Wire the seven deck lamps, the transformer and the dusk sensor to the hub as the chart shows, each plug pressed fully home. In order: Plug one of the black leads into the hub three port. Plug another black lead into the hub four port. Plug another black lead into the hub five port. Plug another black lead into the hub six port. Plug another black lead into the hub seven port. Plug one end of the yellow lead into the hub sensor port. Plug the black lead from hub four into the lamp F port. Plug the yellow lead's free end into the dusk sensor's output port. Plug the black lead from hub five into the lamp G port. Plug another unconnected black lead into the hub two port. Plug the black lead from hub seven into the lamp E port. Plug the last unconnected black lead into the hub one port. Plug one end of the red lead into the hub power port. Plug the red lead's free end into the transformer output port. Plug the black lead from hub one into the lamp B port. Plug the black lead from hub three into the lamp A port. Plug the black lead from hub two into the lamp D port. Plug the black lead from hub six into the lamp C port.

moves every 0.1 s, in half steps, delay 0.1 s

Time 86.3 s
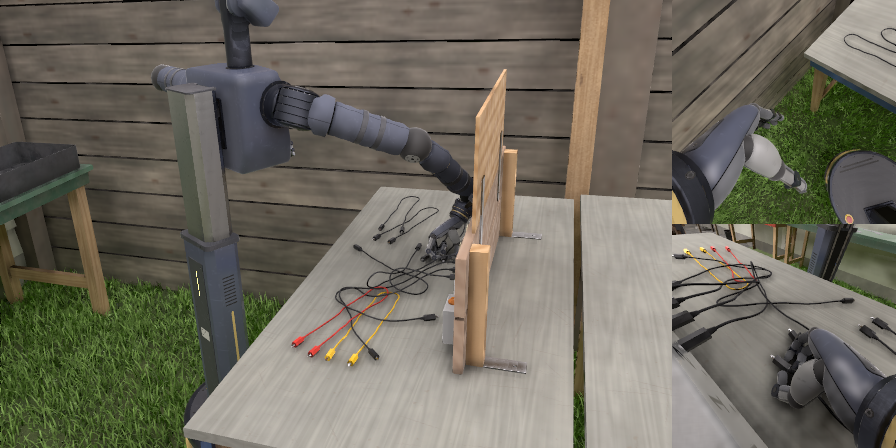C522 R573709673504587451400502495006t518532604i518562605m506543571r490540564l479539557e550618667 L444660818502590457434469432096t515512623i521394624m504394625r487393622l472396602e350587812

Rt502518492i503484492m500500497l500500498
Rm500500497r500500497l500501498
Rt502517492i503484492m500500497r500500497l501501498
Ri503483492m500500497l501501498
Rt502517491m500500497r500501497l500501498
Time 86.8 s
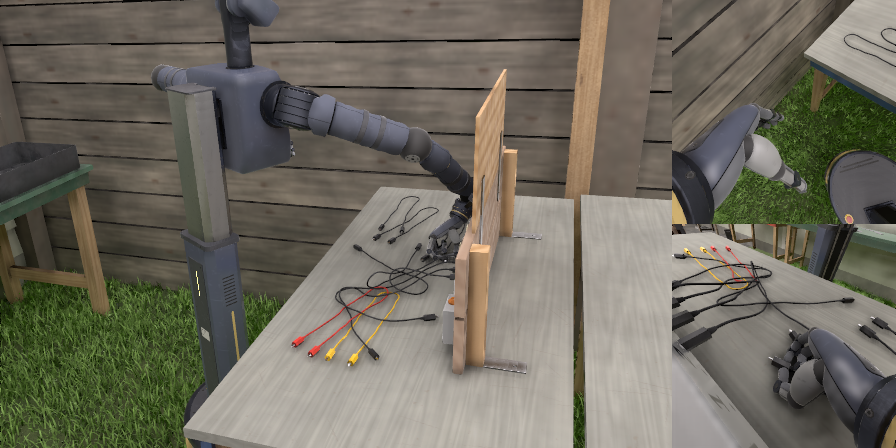C522 R573709673504587451400502495001t518536604i518561605m506543567r490540560l479540555e550618667 L444660818502590457434469432096t515512623i521394624m504394625r487393622l472396602e350587812

Ri504482491l500500498
hold
Rt502518490i503481489m500501499r500501499l500501498
hold
R501508498
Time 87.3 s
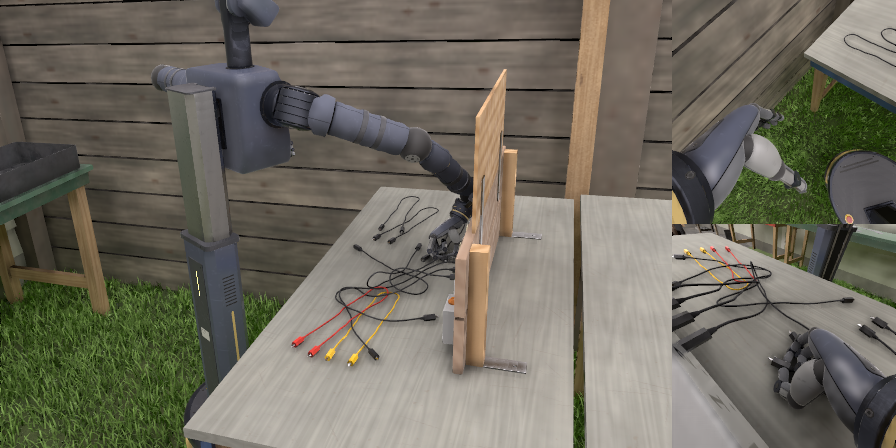C522 R573709673504587451400502495001t518536605i518560606m506543564r490541557l479541552e550618667 L444660818502590457434469432096t515512623i521394624m504394625r487393622l472396602e350587812

R499502497m500501499r499501499
R499494497
R499482497
R498466499502504497500t502517490i503482490r500501499
R491448499504512489500t501513493i502486493m500501499l500500499
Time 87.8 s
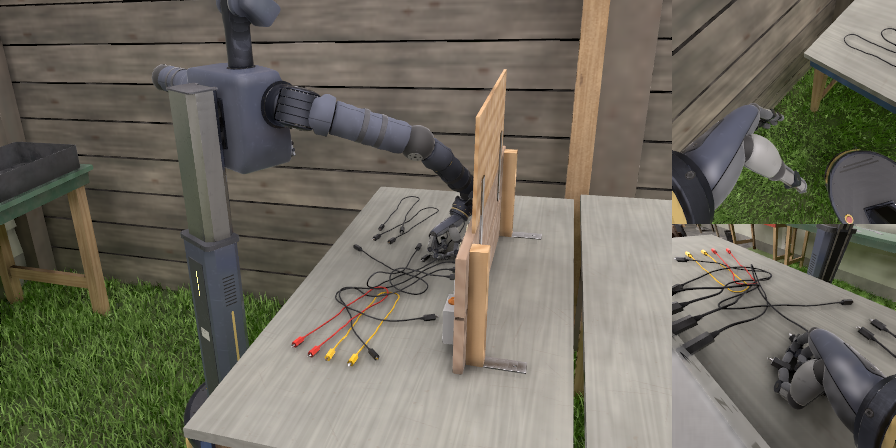C522 R573707673504587450400502496001t518536605i519560607m506545563r490542556l478542551e551616666 L445660818501590457434469432096t515512623i521394624m504394625r487393622l472396602e350587812

R484434500507522481500t501508496i501491496r500501499
R476424497510532476500t501509495i501490495m500500499r500501499e506414399
R468422495510542471500t502511493i501488493r500501500
R462422494507548472500t502513492i503487492m500499500l500500501
R460422493504550474500t502516491i503485491m500500501
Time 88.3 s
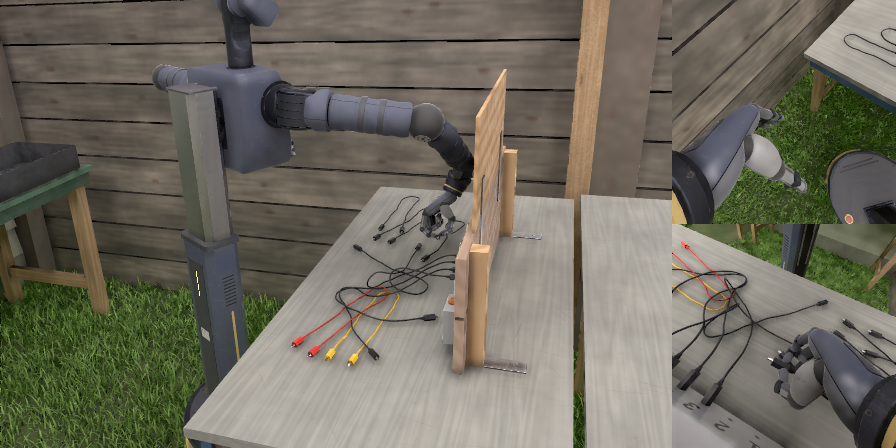C522 R568688673511589455406523524002t518536606i519559608m506545562r490543555l478542550e554596642 L445660818502590457434469432096t515512623i521394624m504394625r487393622l472396602e350587812

R459424487501552479500t502517489i501483489
R456428483500552484500t503520487i496483489
R457430479502554489500i501482488
R456432476501554494500t503518489i503483489
R456434472503554499500t503518488
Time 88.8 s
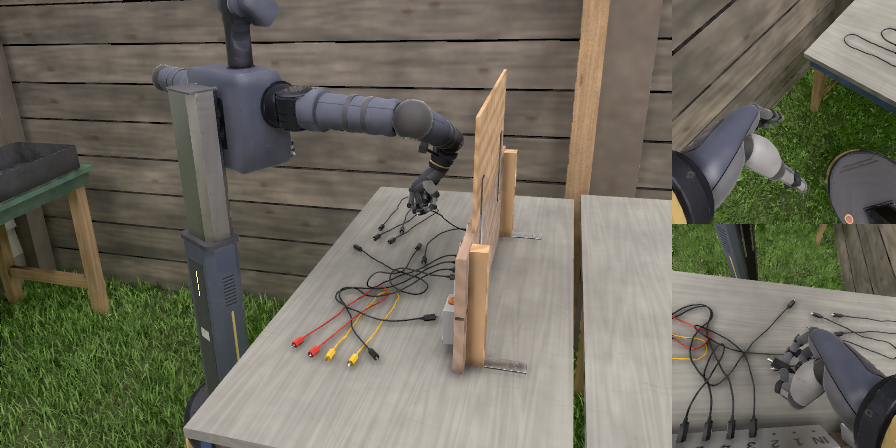C522 R556668668503588453433536565002t517536606i519559608m506545563r490543556l478542551e542588615 L444660818502590457434469432096t515512623i521394624m504394625r487393622l472396602e350587812

R456436469505552503500t504519487i504482488
R455442466507544504500
R457450467504532505500
R464464474502518504500e449520465
R477478484e468518479
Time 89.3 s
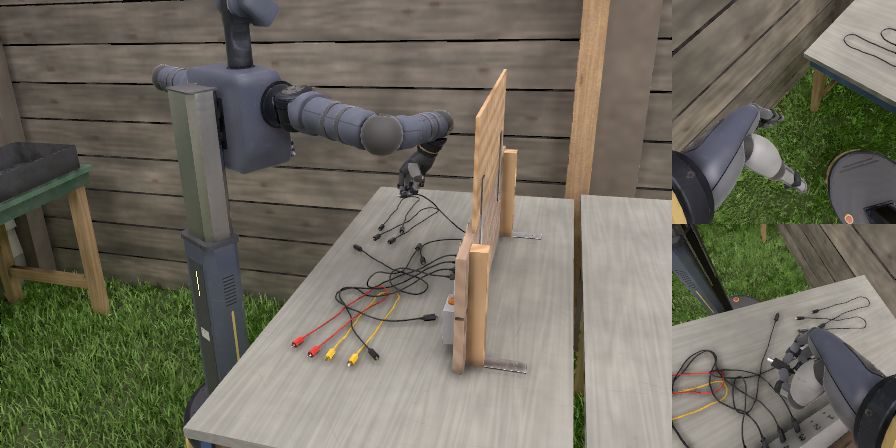C522 R543652660484590460463532587002t517536606i518559608m506545563r490543556l478542551e523591594 L444660818502590457434469432096t515512623i521394624m504394625r487393622l472396602e350587812

R491490492t503518488i504483489
Rt503514492i503487493m500500499l500500499
R500500500t502509495i502491495r500500499
Rt501508495i500492495
Rl501500500
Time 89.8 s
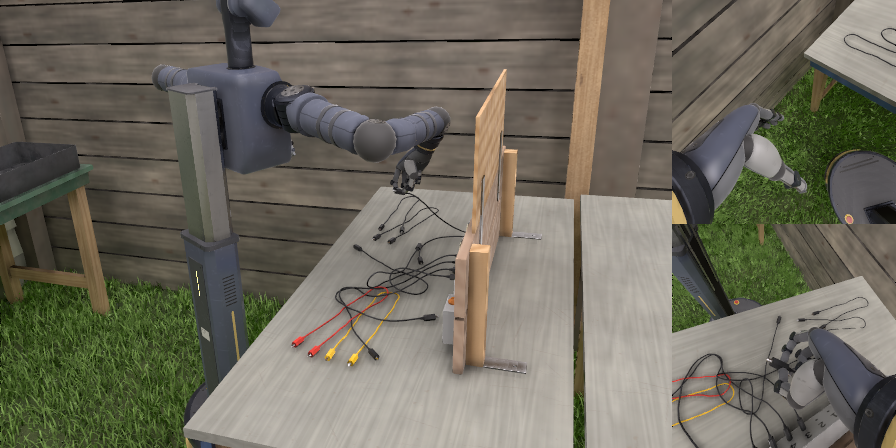C522 R541650658483590461464532588002t518536606i522559608m506545562r490543555l477542550e519593592 L444660818501590457434469432096t515512623i521394624m504394625r487393622l472396602e350587812

hold
hold
hold
B500500498
B500500487
B500500469
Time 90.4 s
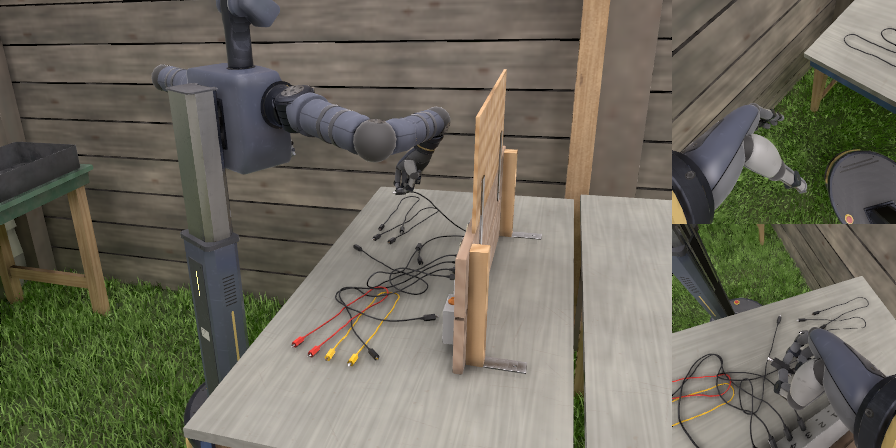C522 R541650658483590460464532588002t518535606i518559607m506545562r490543555l478542550e519593591 L445660818501590457434469432096t515512623i521394624m504394625r487393622l472396602e350587812

R499500497 L503500499 B500500451
R500502496 B500500441
R500502496 L504498498 B500500439
B500500445
B499500457
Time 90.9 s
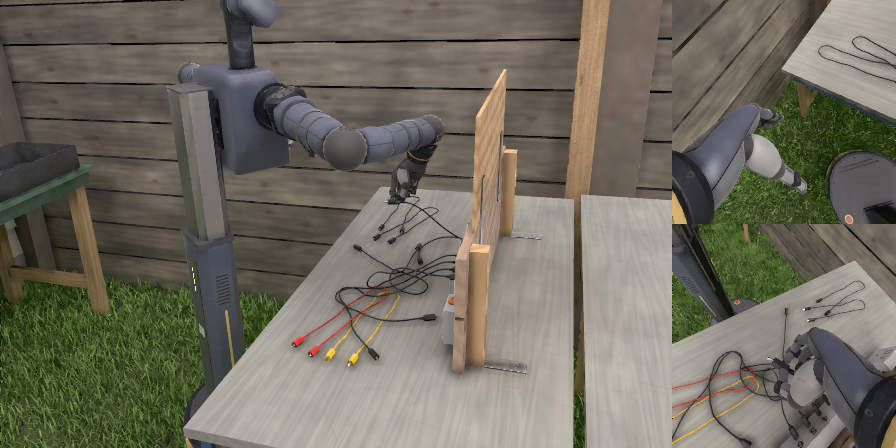C522 R533650638476590464480532593002t518535606i518559607m506545562r490543555l478542550e499593576 L467660813494590458423469445096t515512623i521394624m504394625r487393622l472396602e373588823

B499500474
L496500502
R500498504 L496500502
hold
R502500501
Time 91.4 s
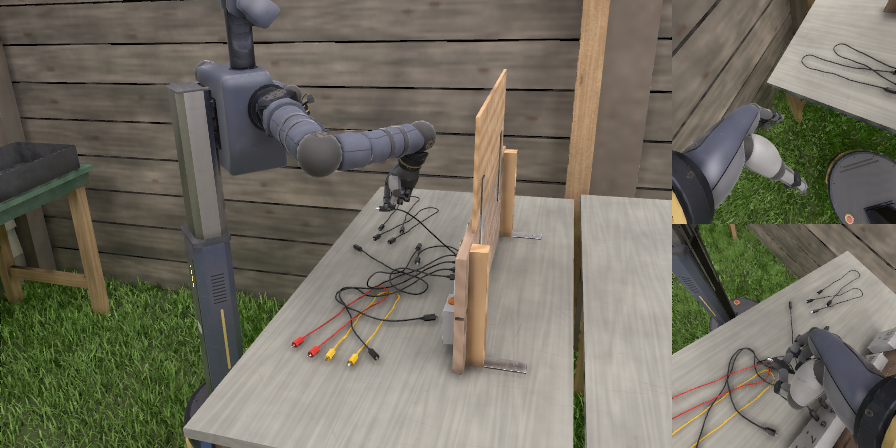C522 R528650629473590466488531594002t518535606i518559607m506545562r490543555l478542550e489593570 L477660809490590459418469452096t515512623i521394624m504394625r487393622l472396602e384587827

hold
hold
hold
hold
hold
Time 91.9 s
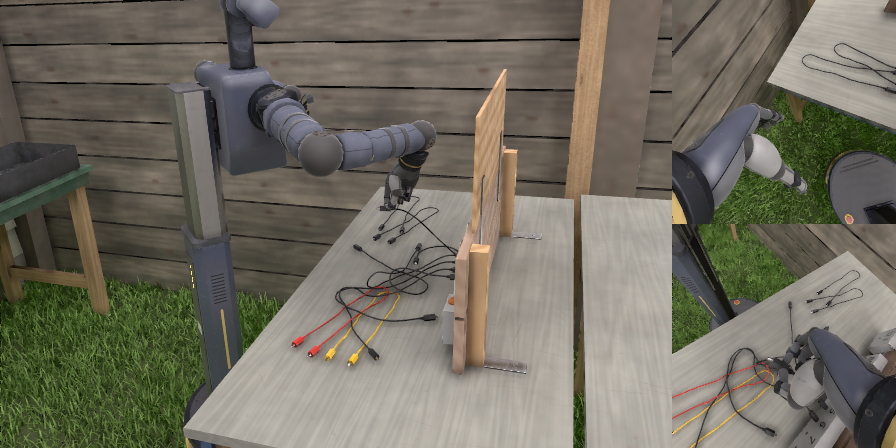C522 R528650629473590466488532594002t518535606i518559607m506545562r490543555l478542550e489593570 L477660809490590458418469452096t515512623i521394624m504394625r487393622l472396602e384587827

hold
hold
hold
hold
Re499490497
Re503484499
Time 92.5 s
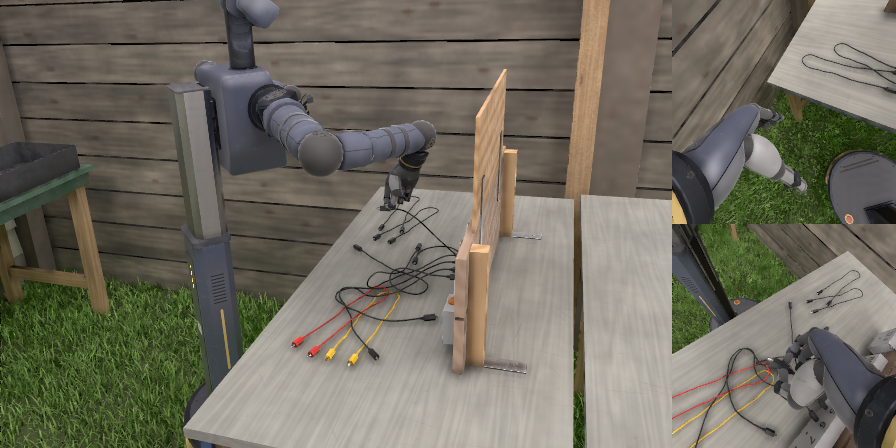C522 R528650629473590466488532594002t518535606i518559607m506545562r490543555l478542550e489593570 L477660809490590458418469452096t515512623i521394624m504394625r487393622l472396602e384587827

Re503480499
hold
Re502480501 Le500500500
hold
Re503480502 Le500502500
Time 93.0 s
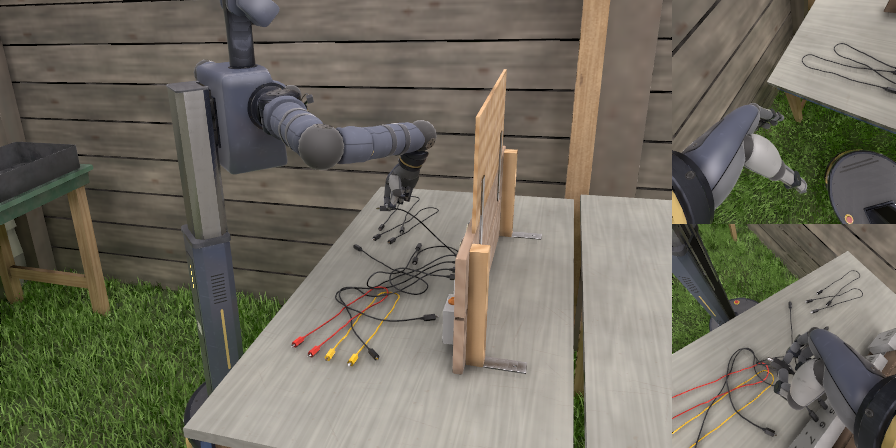C522 R528650629473590466488532594002t518535606i518559607m506545562r490543555l478542550e490588570 L477660809490590458418469452096t515512623i521394624m504394625r487393622l472396602e384587827

hold
Re503482502 Le500502500
Re502478504
hold
Re504482505
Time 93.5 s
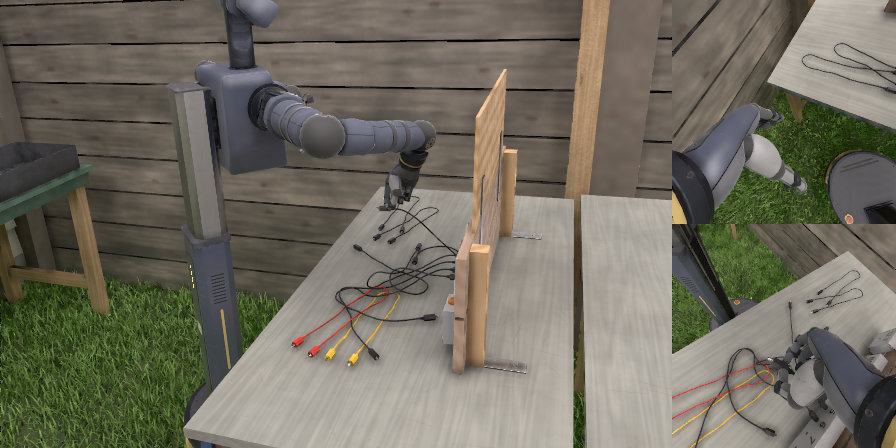C522 R528650629473590466488532594002t518535606i518559607m506545562r490543555l478542550e491583571 L477660809490590458418469452096t515512623i521394624m504394625r487393622l472396602e384588827

hold
Re506478506
Re506472506
hold
Re504478505
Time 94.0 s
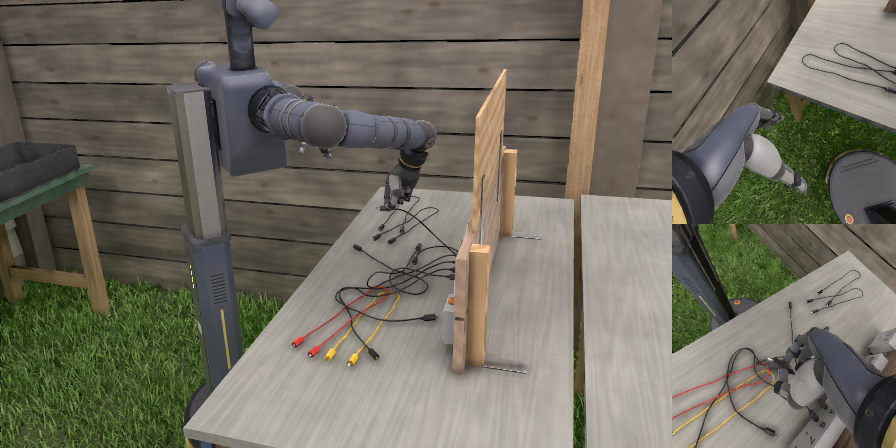C522 R528650629473590466488532594002t518535606i518559607m506545562r490543555l478542550e492578572 L477660809490590458418469452096t515512623i521394624m504394625r487393622l472396602e384588827

Re504474505
Re508468510
R503500499500506500500
R505500496498514499500
R511500493497524501500
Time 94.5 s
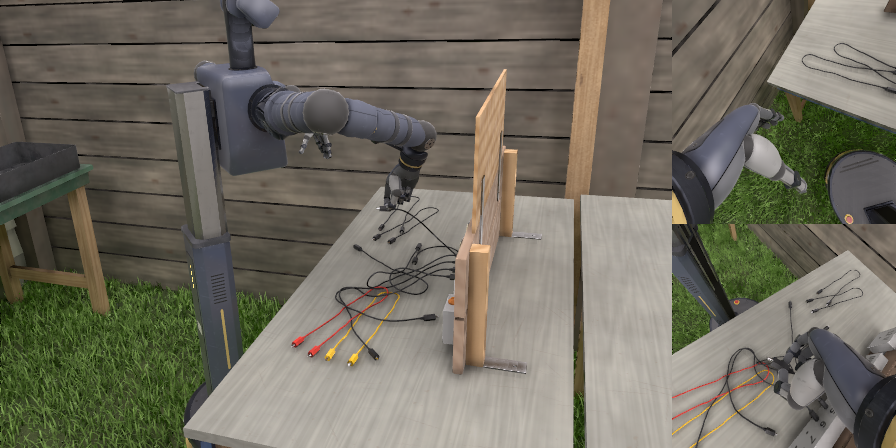C522 R528650629472590466489532594002t518535606i518559607m506545562r490543555l478542550e493572573 L477660809490590458418469452096t515512623i521394624m504394625r487393622l472396602e384588827

R516504489495538501500
R516510489493548500500
R512514488493552500500
R502518492493552503500
R490518497493552503500
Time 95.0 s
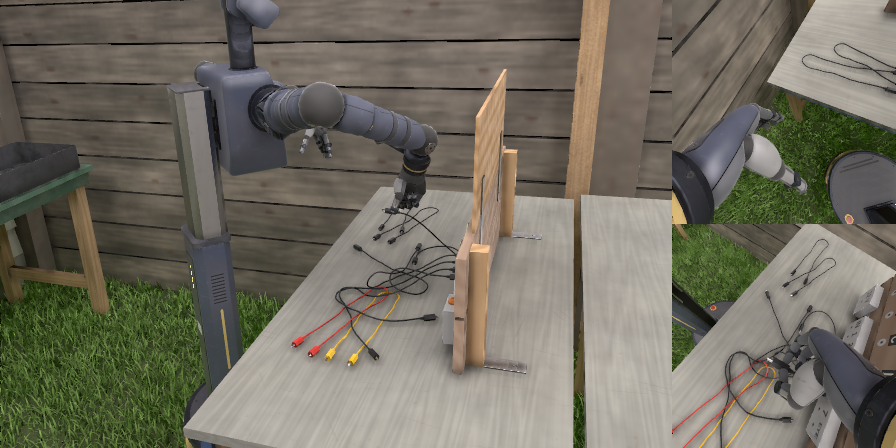C522 R531652627462589473519536591002t518535606i518559607m506545562r490543555l478542550e491568573 L477660809490590458418469452096t515512623i521394624m504394625r487393622l472396602e384588827

R481518500493554503500
R473518503495554504500
R467520504494554506500
R467518504494554506500
R466518506496554507500e495458516
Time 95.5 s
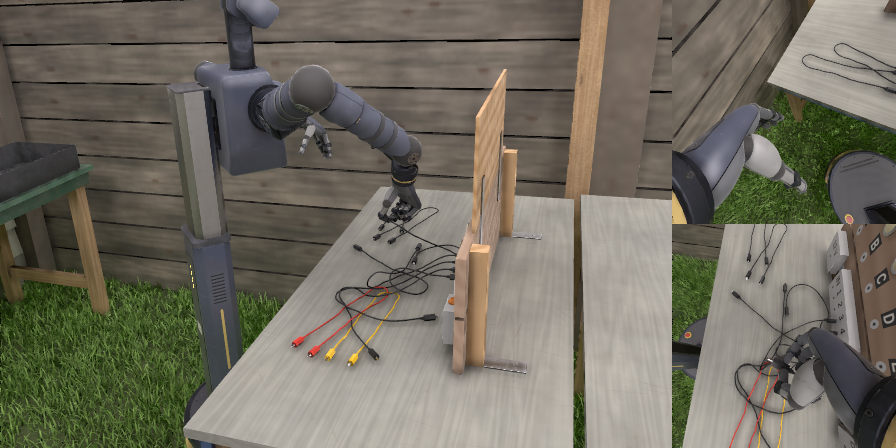C522 R526657627448585493562543566002t518535606i518559607m506545562r490543555l478542550e486559575 L477660809490590458418469452096t515512623i521394624m504394625r487393622l472396602e384588827

R466520506499554506500e500458519
R466520503499554506500e504462521
R468520502498554508500
R473520503498552508500
R477520500500552507500
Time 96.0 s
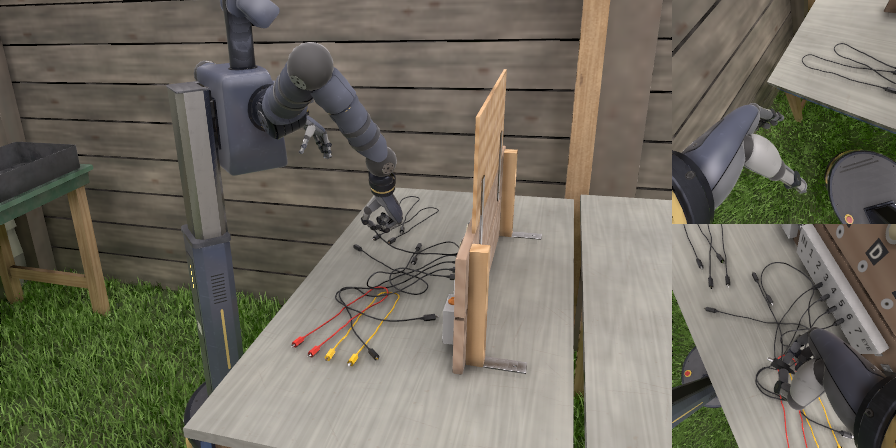C522 R517662629445582518583549526002t518535606i518559607m506545562r490543555l478542550e487548580 L477660809490590458418469452096t515512623i521394624m504394625r487393622l472396602e384588827

R482520499500552507500
R488520497500550507500
R490520497502550508500e597480576
R498522496503552507500e562506541
R504522489503554507500e537518515
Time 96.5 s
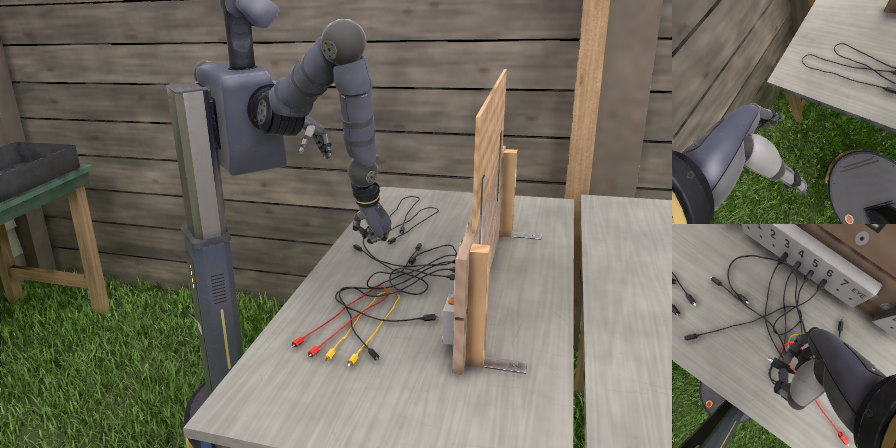C522 R512668630454578543582556486002t518535606i518559607m506545562r490543555l478542550e506540596 L477660809490590459418469452096t515512623i521394624m504394625r487393622l472396602e384588827

R507522484503554507500e524522503
R515524483504554505500e513526489
R522524483506552506500e506528482
R529524482506552506500e503526483
R535524481505554503500e501528482
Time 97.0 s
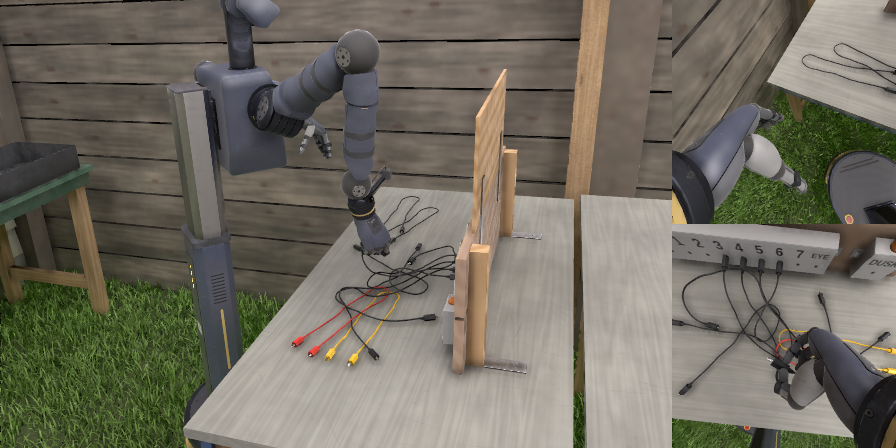C522 R517674627478573564562561452002t518535606i518559607m506545562r490543555l478542550e511547595 L477660809490590458418469452096t515512623i521394624m504394625r487393622l472396602e384588827

R539524481505554503500e501528482
R546522478508554502500e502526485
R548522478508554502500t501510495i502491496m500500501r500500501l500500501e504526489
R553522478506554501500t501509495i502492496e510524494
R555520477507554500500t501511494i502490495e521524503
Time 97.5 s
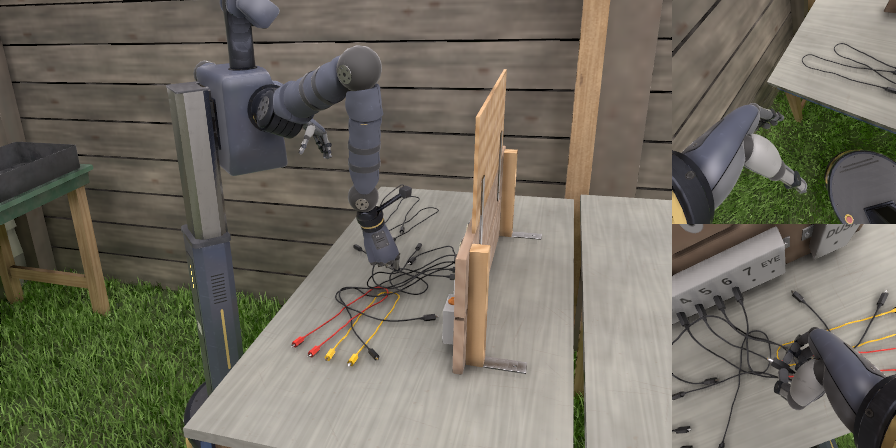C522 R529680622511568572529567432002t518535606i518559607m506545562r490543555l478542550e512554591 L477660809490590458418469452096t515512623i521394624m504394625r487393622l472396602e384588827

R555520477507552500500e528522512
R555520477507552500500e530522516
R552520480507554497500t501510495i501491495e535522523
R547520484507550497500t501512493i502489494e537522527
R538522487504542498500t501509495i502492496e534522525
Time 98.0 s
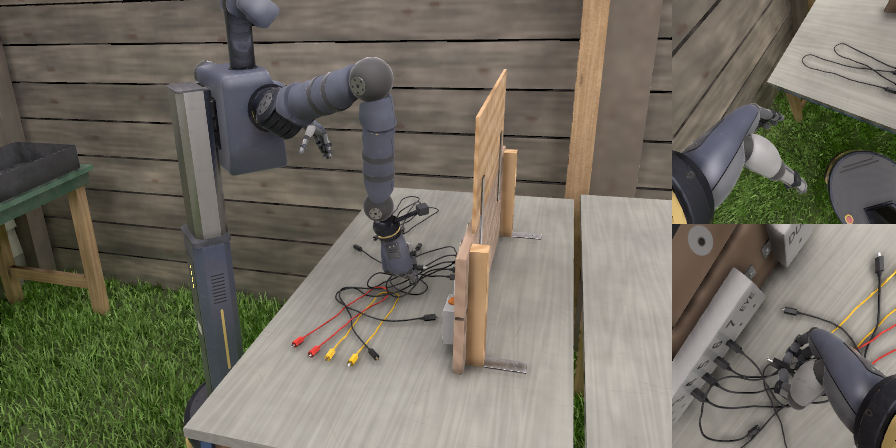C522 R546686616546563562494572431002t517535606i518559608m506545563r490543556l478542551e519561594 L477660809490590458418469452096t515512623i521394624m504394625r487393622l472396602e384588827

R531522491504532498500e528524519
R523522493503520499500e523522516
R517522491500510500500e520522514
R511522493e514522508
R509518496500502500500e506520501
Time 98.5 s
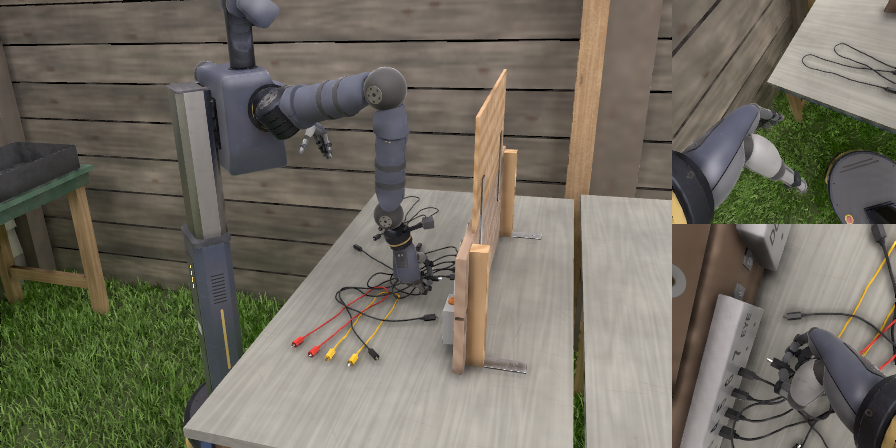C522 R555692613562561550478574437002t517535606i519559608m506545563r490543556l478542551e526567599 L477660809490590458418469452096t515512623i521394624m504394625r487393622l472396602e384588827

R505514499e504514500
R503508499
hold
hold
hold
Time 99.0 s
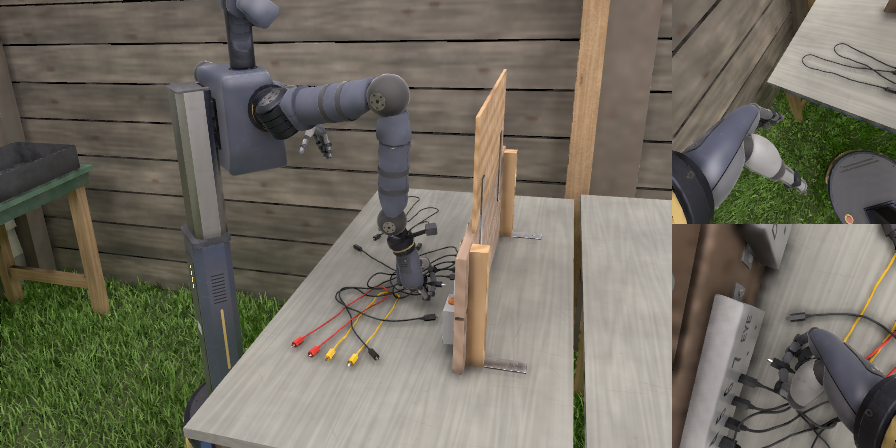C522 R556695612562561549477574437002t517535606i519559608m506545563r490543556l478542551e527570599 L477660809490590458418469452096t515512623i521394624m504394625r487393622l472396602e384588827

R507498497504488509500
R515498495508478518500
R518496492508474521500t502510495i501491495
R517496491507476520500t501509495
R520498491505486512500i501492496
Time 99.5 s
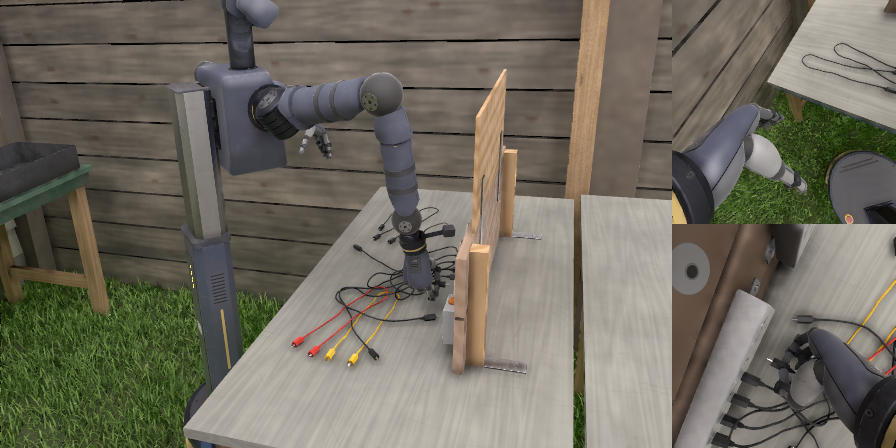C522 R558695611546565560478574437002t518535606i519559608m506545563r490543556l478542551e523569595 L477660809490590458418469452096t515512623i521394624m504394625r487393622l472396602e384588827

R524498491
R521498492e491510488
R515500495
R512500495
R509500496499502497500
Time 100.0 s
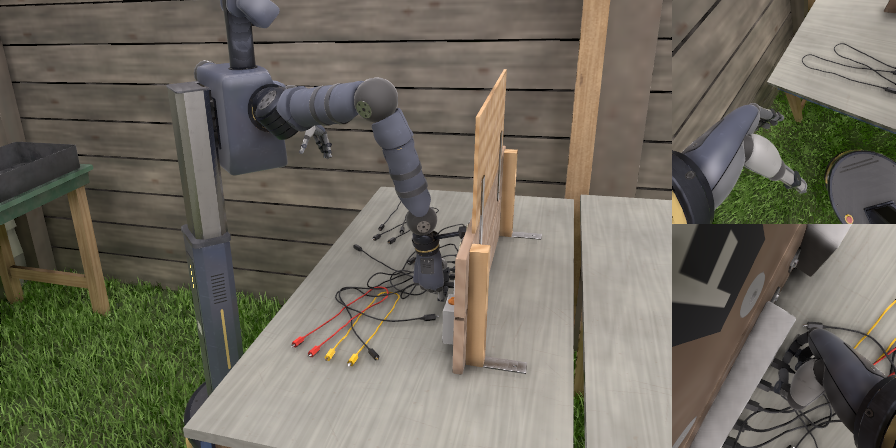C522 R563695610541566563477574437002t517535606i519559608m506545563r490543556l478542551e520570591 L477660809490590458418469452096t515512623i521394624m504394625r487393622l472396602e384588827

R513500498498506496500
R516498500499508495500t502511494i501490494
R520498498497506493500t503513493i502488493
R521498496497506493500t504515492i503486491
R524496495499504495500t504517491i503484490
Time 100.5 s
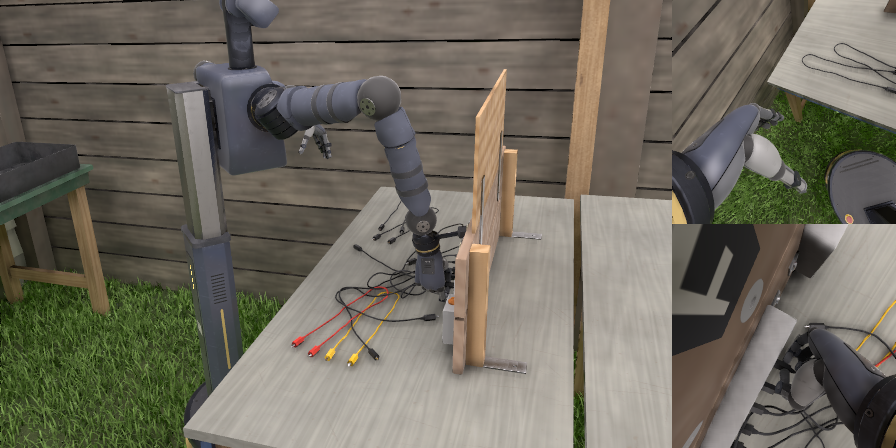C522 R565695609546566560477574437002t516536605i519560608m506545563r490543556l478542551e522570593 L476660809490590458418469452096t515512623i521394624m504394625r487393622l472396602e384588827

R524496495t505518489i503482488
Rt505519488i504481487
R521498496
Rt506519489
hold
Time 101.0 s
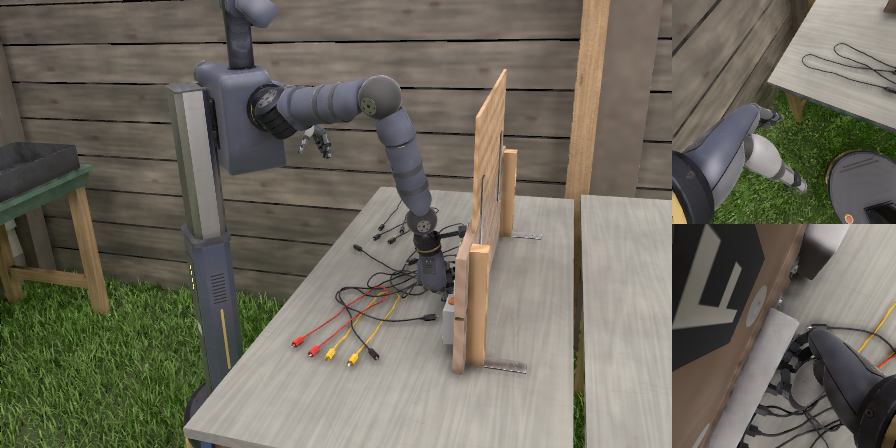C522 R567694608548565559476574437002t515536605i519560608m506545563r490543556l478542551e523570594 L476660809491590458418469452096t515512623i521394624m504394625r487393622l472396602e384588827

R514498499
hold
hold
hold
R507500500t505514492i502485491
R500502500t502505498i501494498
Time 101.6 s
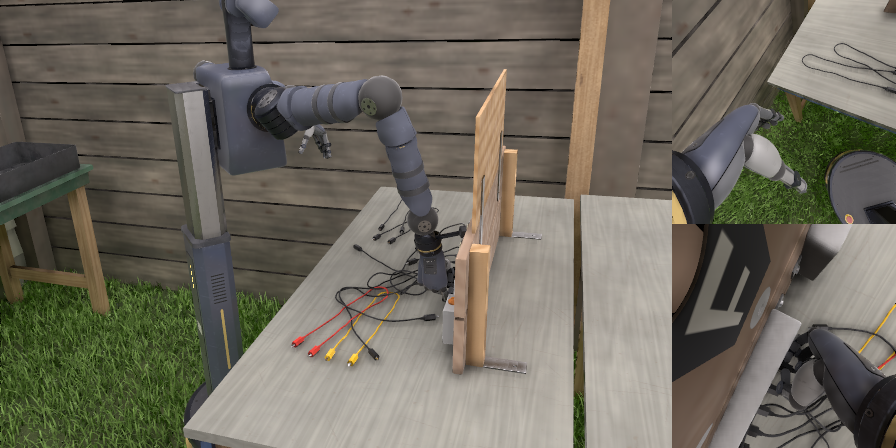C522 R567694608548565559476574437002t515536605i519560608m506545563r490543556l478542551e523570594 L476660809491590458418469452096t515512623i521394624m504394625r487393622l472396602e384588827

R500502500t499499500i499501500
Rt499498500i498502500
R502500501t499496501i499504500
R499500502t500495501i500505500
R495496497t501492501i499506499m500499505r500498503l501498502
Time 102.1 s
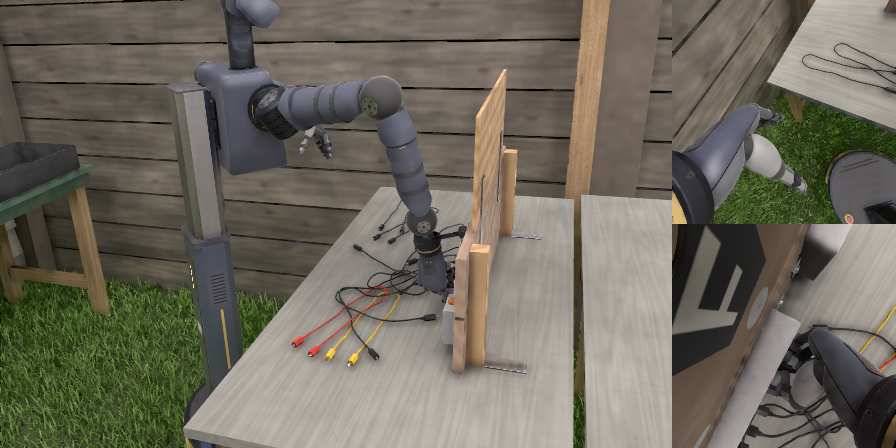C522 R567695608548565559477574437005t515534605i519562608m506545563r490543556l478542551e523570594 L477660809490590458418469452096t515512623i521394624m504394625r487393622l472396602e384588827

R489488491t502495500m500498507r500499503l501497504
R482478487500494500500i499502500m500498507r500498506l500498504
R477472484497486501500m500500506r500499503l500499503
R473470486494470499500t501500500m500500505
R469470493491454499500r500500502l501500502
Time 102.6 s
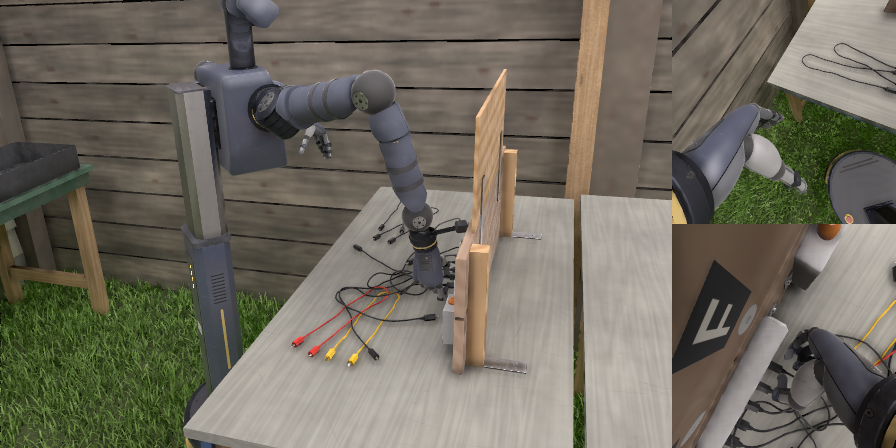C522 R562690605543566561482573434014t516527606i518567608m506543571r490541561l478539555e519566591 L477660809490590458418469452096t515512623i521394624m504394625r487393622l472396602e384588827

R463474496489444498500
R455480497488438497500
R449484495489436496500r500500502l500500502
R446486493489434496500
R445488491490434494500r500500502l500500502
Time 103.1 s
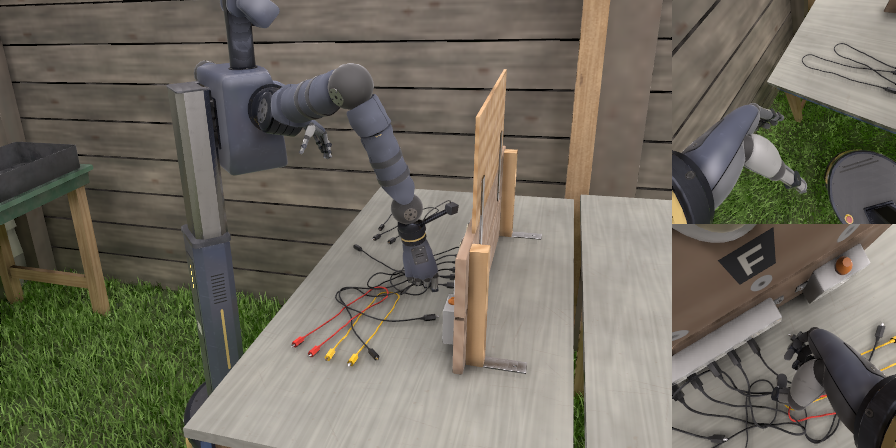C522 R549684604508572569524566428013t517527606i518567608m506543574r490541564l479539558e507561583 L477660809490590458418469452096t515512623i521394624m504394625r487393622l472396602e384588827

R447488487491434492500
R447490487492434490500r500499501
R448492485493434489500
R446492484495434488500
R449492484497434486500
